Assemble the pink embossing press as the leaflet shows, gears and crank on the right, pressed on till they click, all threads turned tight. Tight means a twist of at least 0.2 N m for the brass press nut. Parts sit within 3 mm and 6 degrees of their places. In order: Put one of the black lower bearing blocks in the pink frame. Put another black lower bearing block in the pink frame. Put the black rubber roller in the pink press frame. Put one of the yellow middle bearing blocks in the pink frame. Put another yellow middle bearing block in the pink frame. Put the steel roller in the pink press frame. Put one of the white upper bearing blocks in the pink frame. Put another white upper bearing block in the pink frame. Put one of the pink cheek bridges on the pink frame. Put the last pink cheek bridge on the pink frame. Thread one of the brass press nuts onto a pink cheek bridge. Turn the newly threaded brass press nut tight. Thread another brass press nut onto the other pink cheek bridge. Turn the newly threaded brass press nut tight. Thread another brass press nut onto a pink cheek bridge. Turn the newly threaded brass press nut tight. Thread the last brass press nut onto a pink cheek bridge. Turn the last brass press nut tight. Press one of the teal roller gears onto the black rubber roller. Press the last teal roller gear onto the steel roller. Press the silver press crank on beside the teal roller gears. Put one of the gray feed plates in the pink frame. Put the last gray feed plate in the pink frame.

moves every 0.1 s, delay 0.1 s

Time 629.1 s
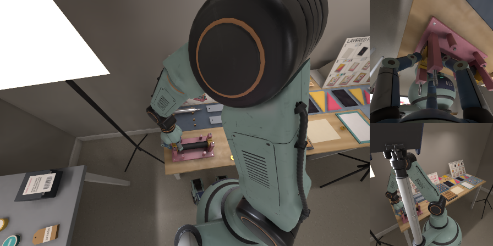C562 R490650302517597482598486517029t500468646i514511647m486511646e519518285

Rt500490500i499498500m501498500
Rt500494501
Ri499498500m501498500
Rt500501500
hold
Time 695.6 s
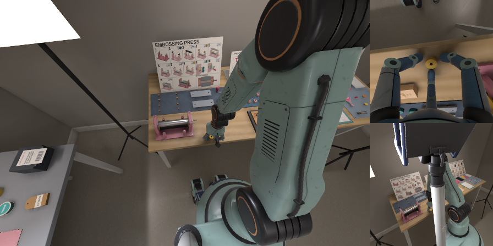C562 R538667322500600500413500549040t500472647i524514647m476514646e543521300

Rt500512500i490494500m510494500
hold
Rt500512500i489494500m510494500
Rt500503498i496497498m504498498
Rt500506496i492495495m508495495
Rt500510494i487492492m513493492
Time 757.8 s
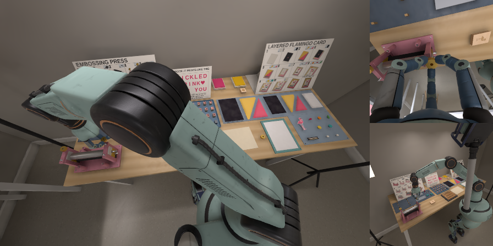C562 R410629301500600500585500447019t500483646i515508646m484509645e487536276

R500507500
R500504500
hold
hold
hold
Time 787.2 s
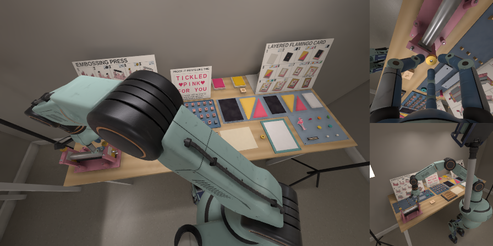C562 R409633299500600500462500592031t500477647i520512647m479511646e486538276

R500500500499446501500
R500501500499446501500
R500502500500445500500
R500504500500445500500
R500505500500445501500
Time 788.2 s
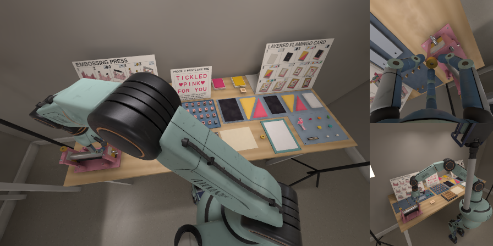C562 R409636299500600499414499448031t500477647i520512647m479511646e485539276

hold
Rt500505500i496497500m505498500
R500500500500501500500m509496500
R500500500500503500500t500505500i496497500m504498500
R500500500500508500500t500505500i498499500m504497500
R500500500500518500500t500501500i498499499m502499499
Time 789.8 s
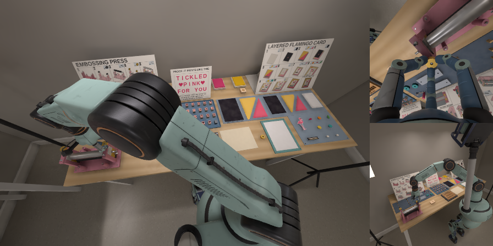C562 R409636299500600499466501594017t500483646i516508646m486507646e485539276

hold
hold
hold
R499499500500511500500t500528481i465481472m534482471
R499499501500523500500t500533476i460478464m539479463
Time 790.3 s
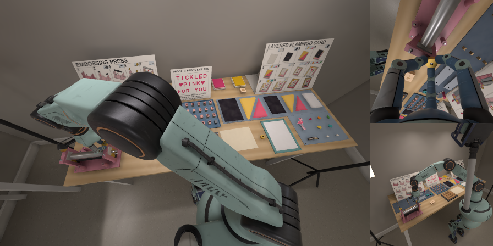C562 R409636299500600499486501599017t500484646i516508646m486507646e485539276

R499499501500528500500t500533476i460478463m539478462
R499498501501529500500i460478462
R498498501501528500500m539479462
R498498501500525500500
R499498502500521500500
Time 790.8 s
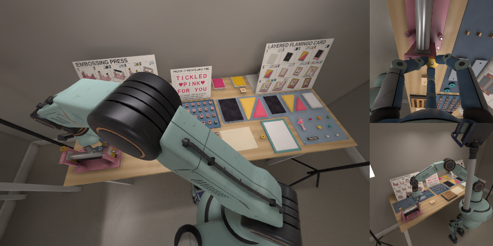C562 R409636299500600499537501593016t500485645i516508646m487507645e485539276

R499498502500518500500
R499498502500517500500
R499498502500517500500
R498498502500517500500
R498498503500517500500
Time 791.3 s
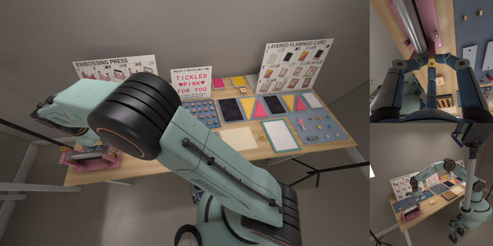C562 R409636299500600499563501577016t500484645i517506646m488508645e485539276

R499498503501517500500i457481462m536477463
R499498503501517500500
R499498503500517500500
R499498504500516500500
R499498504500510500500i456483462m535475464
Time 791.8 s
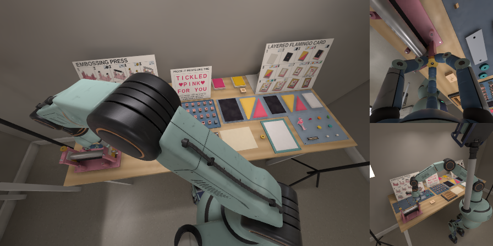C562 R409636298500600499586500551016t500484645i518505646m490509645e485539276

hold
hold
R499498504501507501500
R499498504501514500500t501532476i455484461m534474463
R499498504500516500500
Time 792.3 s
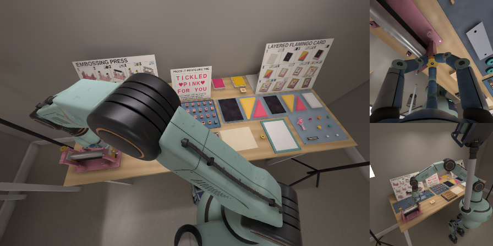C562 R409636298500600499592500540016t500485645i518505646m490509645e485539276

R500498504500516500500
R500498504500516500500
R500498504500515500500t501532477i454485462
R500498504500510500500
Rt501532477i454486461m533473464
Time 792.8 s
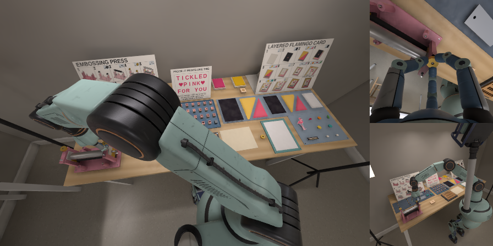C562 R409636298500600499599500515016t500485645i519505646m490509645e485540276

Rt501532477i453486461
Rt501532477m533472463
R501498504500502501500t502532477
R501498504500508500500t502532477
R501498505500514500500t502532477i453487460
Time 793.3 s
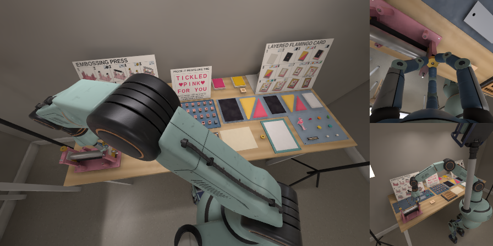C562 R409636298500600499599500511016t500485645i519506646m490509645e485539276

R501498504501516500500t502532477m533472464
R501498504501516500500t502532477i452487460
R502499503500511500500t502532477m534470462
Rt502531477i456490463m536469460
Rt502532477
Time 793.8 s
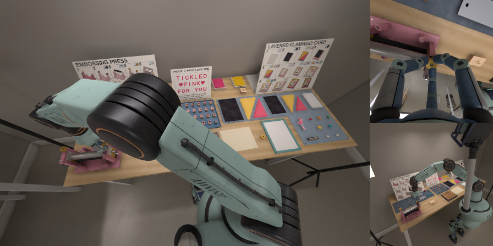C562 R409636299500600499599500489016t500485645i515503645m487511646e485539276

Rt502532477i456492463
Rt501525484i462490471m533475469
Rt500509496i487496494m512489494
Rt500499500i501500500m499500500
R501499500t500497500i502502500m497501500
Rt500496500i503503500m496502500
Rt500490500i507509500m490504499
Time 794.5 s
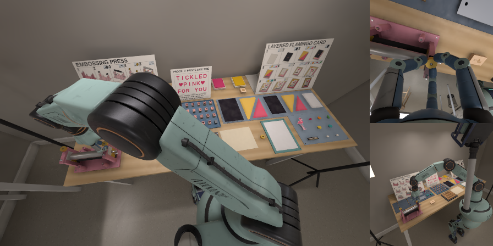C562 R409636299500600499599500488023t500481645i518504645m484513647e485539276

Rt500489501i508510501m490503500
Rt500493501i505507501m493501500
Rt500498501
hold
Ri500501500
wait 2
Rt500503499i497498499m503498499
R500500500500499500500t500511496i487492495m513492495
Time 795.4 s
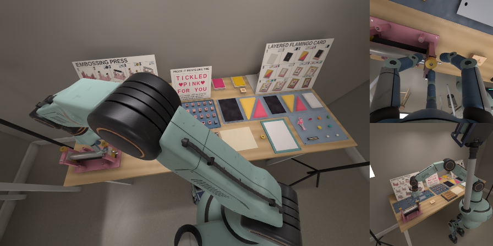C562 R409636299500600499599500488040t500472646i524514646m476514646e485539276

R500499500500495500500t500505498i495497498m505497498
R500498500500490500500t500512496i486492494m514492494
R500497500500475500500t500495503i506504503m494503503
R500497500500461501500t500494503
R500501500499455501500t500491503i510506504m490506504
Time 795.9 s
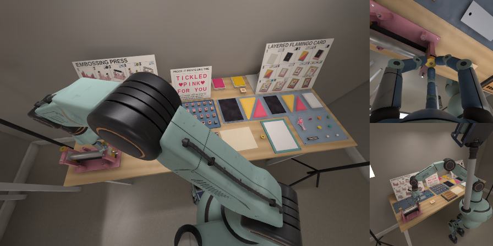C562 R409634299500600499597501525028t500477646i519511645m481511645e485539276

R500504500499457500500t500496501i504503502m496503502
R500503500500472500500t500499500m499501500
R500501500
Ri500499500
R500500500500500500500
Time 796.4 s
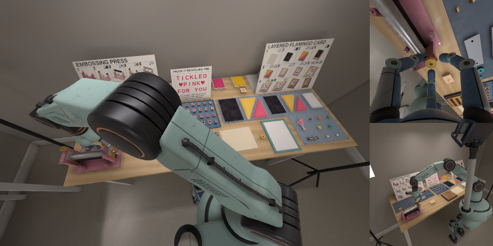C562 R409636299500600499578501562037t500474647i523513647m477513646e485539276

hold
R500500500t500505500i495497499m504498500
hold
Rt500505500i495497500m504498500
R500500500500501500500t500505500i496498500m504498500
R500500500500503500500t500505500i496498500m504498500
R500500500500508500500t500505500i495498500m504497500
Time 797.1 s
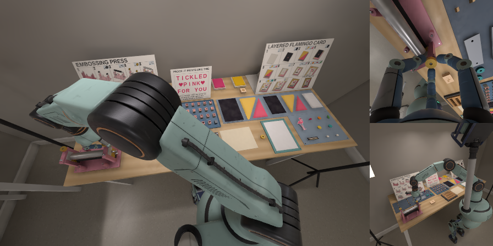C562 R409636299500600499579501561024t500480647i517510647m482511646e485539276

R500500500500514500500t500499500i495498500m504497500
R500500500500518500500t500502499i498499499m501499499
R500500500500518500500t500516492i482490488m517489489
R500500500500518500500t500530482i467481473m532480474
R500500500500517500500t500537473i460477460m539475461
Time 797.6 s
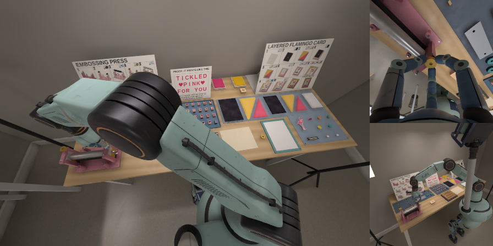C562 R409636299500600499593501537018t500482647i514508646m486511646e485539276

R500499500500511500500m536473463
Ri459479461m531471466
Rt500536474m524468470
Ri458481460
Ri458481461m523467470
R499499501500505500500
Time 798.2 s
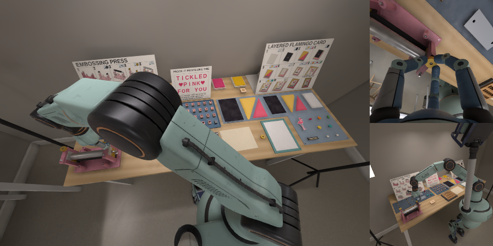C562 R409636299500600499597501525017t500483646i515506646m495514643e485539276

R499499501500510500500t501536474m523466470
R499499501501511500500t501536474m522465470
R500500500501511500500t501536474i459483462m522463469
R500500498500507500500t501537472i463485465m525463466
Rt501536473i466488470m527462464
